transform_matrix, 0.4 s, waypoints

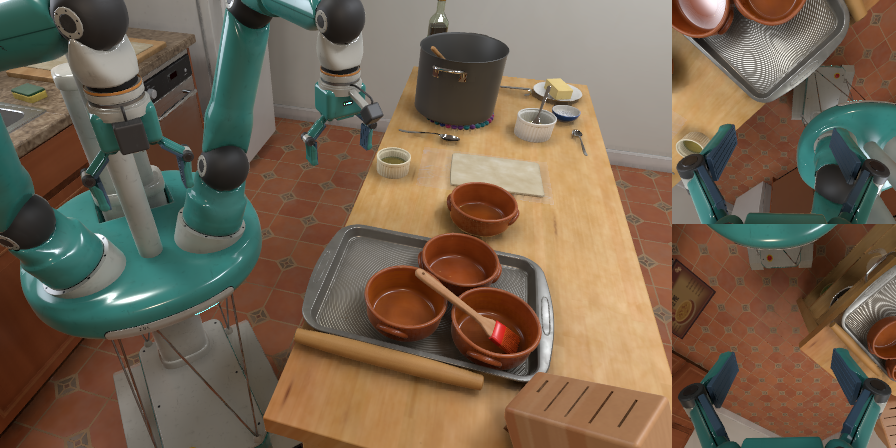R 370 19 324, 0 0 -100, 0 100 0, 96. L 315 346 261, 0 0 -100, 0 -100 0, 96. Camera 939 -4 700, -67 37 -64, 48 88 0
right matrix: -1.000 0.000 -0.001 0.370 0.000 1.000 0.000 0.019 0.001 0.000 -1.000 0.324; gripper: 0.096
left matrix: 1.000 0.000 0.001 0.315 0.000 -1.000 0.000 0.346 0.001 0.000 -1.000 0.261; gripper: 0.096

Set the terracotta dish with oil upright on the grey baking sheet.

right matrix: -1.000 0.000 -0.001 0.371 0.000 1.000 0.000 0.019 0.001 0.000 -1.000 0.318
left matrix: 1.000 0.000 0.001 0.315 0.000 -1.000 0.000 0.347 0.001 0.000 -1.000 0.254
